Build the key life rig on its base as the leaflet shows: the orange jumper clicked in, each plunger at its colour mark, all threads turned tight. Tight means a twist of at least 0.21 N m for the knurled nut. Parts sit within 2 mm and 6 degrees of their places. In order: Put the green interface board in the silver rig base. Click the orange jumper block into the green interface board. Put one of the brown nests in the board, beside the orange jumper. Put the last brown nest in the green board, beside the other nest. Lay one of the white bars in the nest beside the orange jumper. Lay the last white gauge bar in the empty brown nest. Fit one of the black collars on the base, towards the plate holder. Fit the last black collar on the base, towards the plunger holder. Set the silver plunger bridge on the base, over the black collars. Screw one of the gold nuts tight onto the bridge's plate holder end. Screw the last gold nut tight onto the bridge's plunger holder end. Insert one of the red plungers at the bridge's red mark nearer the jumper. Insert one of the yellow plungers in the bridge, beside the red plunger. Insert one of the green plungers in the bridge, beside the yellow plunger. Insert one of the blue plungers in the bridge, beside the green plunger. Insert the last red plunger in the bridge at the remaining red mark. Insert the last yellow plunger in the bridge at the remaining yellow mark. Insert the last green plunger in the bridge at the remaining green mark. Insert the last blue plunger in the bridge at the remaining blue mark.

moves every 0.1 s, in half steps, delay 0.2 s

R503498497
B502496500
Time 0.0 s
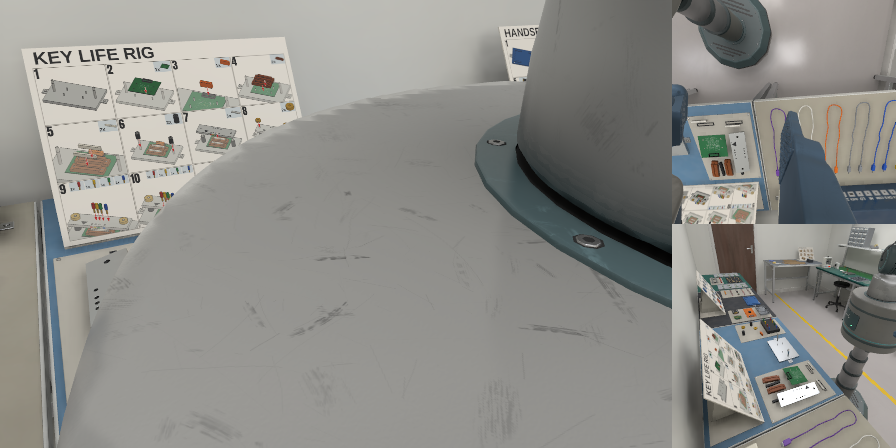C527 R416523306500600500401500489090e475385293

B507485500
B511476500
B511476500
B507486500
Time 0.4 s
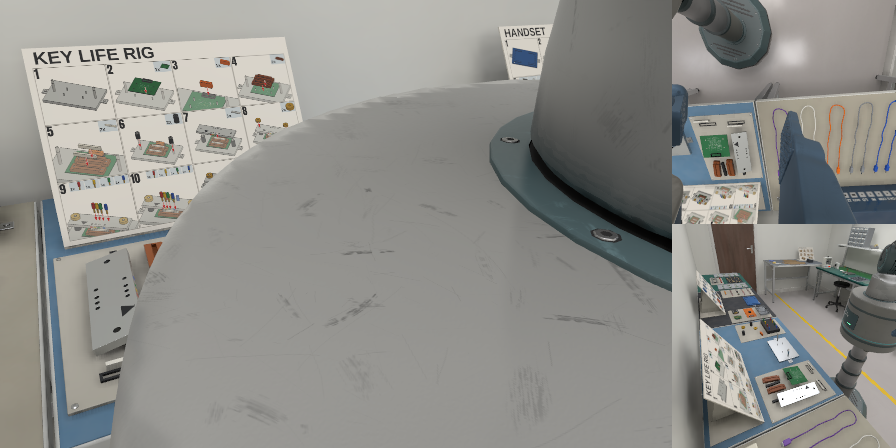C527 R419524308500600500401500489090e478385295

hold
R491502492
hold
hold
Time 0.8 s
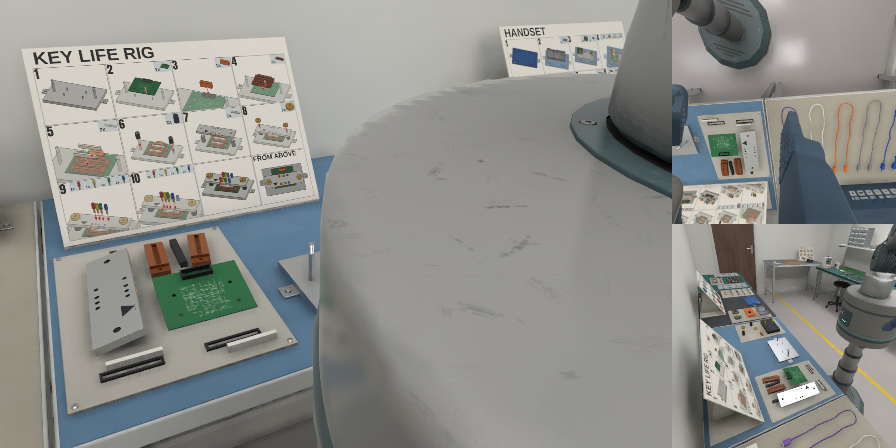C527 R425523311500600500401500489090e484385298

hold
hold
hold
R506498518500498500500
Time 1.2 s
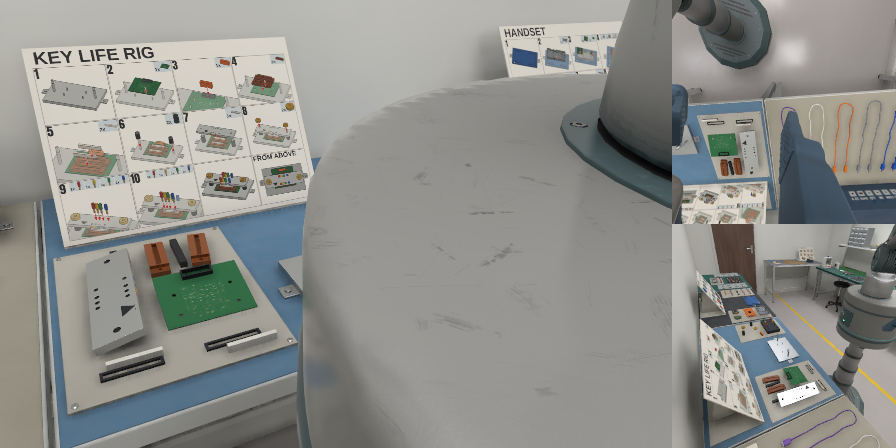C527 R425523312500600500401500489090e484385298

R514498543500496503490
R520498570499494504500
R525498590499492507500
R526498601499490507500
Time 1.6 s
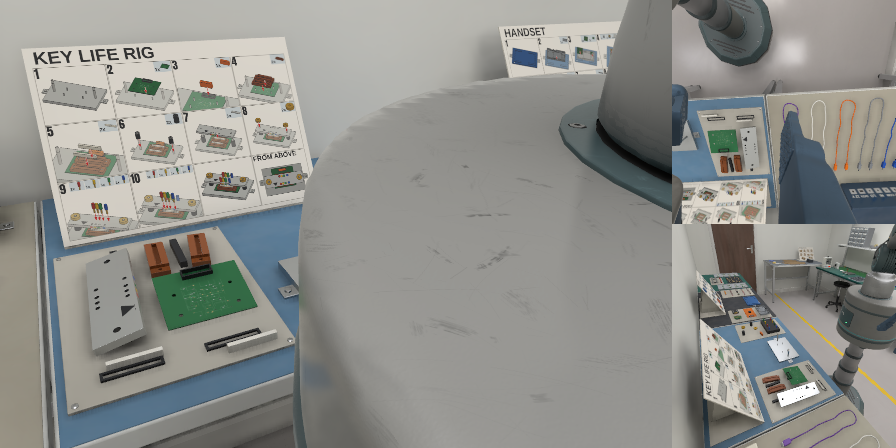C527 R426523318499600500401499487090e484385301

R527500604499488507500
R525500603499488507500
R526502601500486510500
R528502602500486510500
